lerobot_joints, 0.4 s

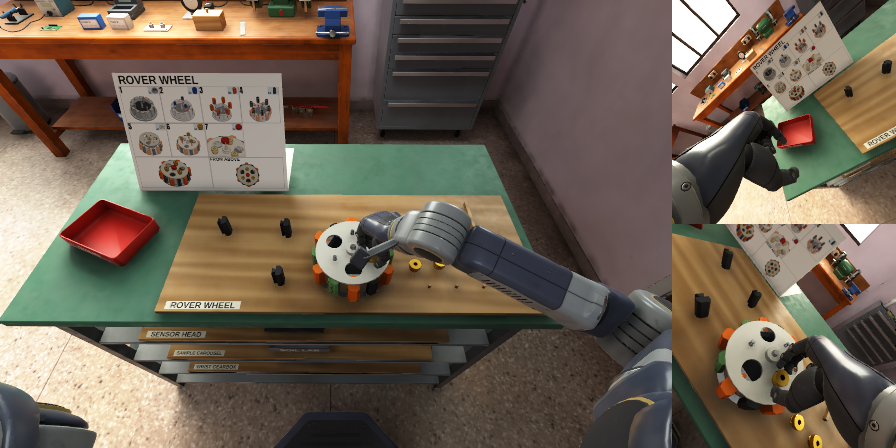R joints 47 56 -92 113 34 -72 41, 449 -74 97, 0 1 -100, 91 41 0, 29, tips 15 25 124, 24 69 125, 6 69 125, -10 40 66, -21 39 58. L joints 93 69 -41 99 77 -102 -10, 357 500 303, 0 0 -100, -100 0 0, 25, tips 15 -19 125, 15 -75 126, 6 -44 75, -10 -40 66, -21 -39 59. Torso joints 603. Base. Head 0 52. Camera 107 1 637, 61 0 -79, 0 -100 0
{"right_j1.pos": 47.0, "right_j2.pos": 56.1, "right_j3.pos": -92.0, "right_j4.pos": 113.2, "right_j5.pos": 34.4, "right_j6.pos": -72.0, "right_j7.pos": 40.7, "right_grip.pos": 30, "right_thumb_x.pos": 15.5, "right_thumb_y.pos": 25.2, "right_thumb_z.pos": 124.2, "right_index_x.pos": 24.2, "right_index_y.pos": 69.0, "right_index_z.pos": 125.2, "right_middle_x.pos": 6.5, "right_middle_y.pos": 69.0, "right_middle_z.pos": 125.4, "right_ring_x.pos": -9.8, "right_ring_y.pos": 39.9, "right_ring_z.pos": 65.6, "right_little_x.pos": -21.1, "right_little_y.pos": 39.0, "right_little_z.pos": 57.7, "left_j1.pos": 93.4, "left_j2.pos": 68.9, "left_j3.pos": -41.1, "left_j4.pos": 98.5, "left_j5.pos": 76.8, "left_j6.pos": -102.3, "left_j7.pos": -9.9, "left_grip.pos": 26, "left_thumb_x.pos": 15.3, "left_thumb_y.pos": -19.0, "left_thumb_z.pos": 124.7, "left_index_x.pos": 15.2, "left_index_y.pos": -74.9, "left_index_z.pos": 125.6, "left_middle_x.pos": 6.2, "left_middle_y.pos": -43.6, "left_middle_z.pos": 74.6, "left_ring_x.pos": -10.3, "left_ring_y.pos": -40.1, "left_ring_z.pos": 66.2, "left_little_x.pos": -21.2, "left_little_y.pos": -39.1, "left_little_z.pos": 59.4, "t1.pos": 602.8, "forward.pos": 0.0, "left.pos": 0.0, "turn_left.pos": 0.0, "pan.pos": 0.1, "tilt.pos": 52.0}

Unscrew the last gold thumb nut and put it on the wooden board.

{"right_j1.pos": 22.8, "right_j2.pos": 47.5, "right_j3.pos": -80.5, "right_j4.pos": 106.8, "right_j5.pos": 10.6, "right_j6.pos": -110.0, "right_j7.pos": 86.5, "right_grip.pos": 21, "right_thumb_x.pos": 15.5, "right_thumb_y.pos": 29.2, "right_thumb_z.pos": 124.2, "right_index_x.pos": 24.2, "right_index_y.pos": 65.0, "right_index_z.pos": 125.2, "right_middle_x.pos": 6.5, "right_middle_y.pos": 64.0, "right_middle_z.pos": 125.4, "right_ring_x.pos": -9.8, "right_ring_y.pos": 40.1, "right_ring_z.pos": 65.1, "right_little_x.pos": -21.0, "right_little_y.pos": 39.1, "right_little_z.pos": 59.3, "left_j1.pos": 93.5, "left_j2.pos": 68.8, "left_j3.pos": -41.2, "left_j4.pos": 98.6, "left_j5.pos": 76.7, "left_j6.pos": -102.2, "left_j7.pos": -9.9, "left_grip.pos": 26, "left_thumb_x.pos": 15.2, "left_thumb_y.pos": -19.1, "left_thumb_z.pos": 124.7, "left_index_x.pos": 15.1, "left_index_y.pos": -75.0, "left_index_z.pos": 125.7, "left_middle_x.pos": 6.3, "left_middle_y.pos": -43.7, "left_middle_z.pos": 74.9, "left_ring_x.pos": -10.4, "left_ring_y.pos": -40.2, "left_ring_z.pos": 66.4, "left_little_x.pos": -20.9, "left_little_y.pos": -39.1, "left_little_z.pos": 59.2, "t1.pos": 603.5, "forward.pos": 0.1, "left.pos": 0.0, "turn_left.pos": 0.0, "pan.pos": 0.2, "tilt.pos": 52.0}
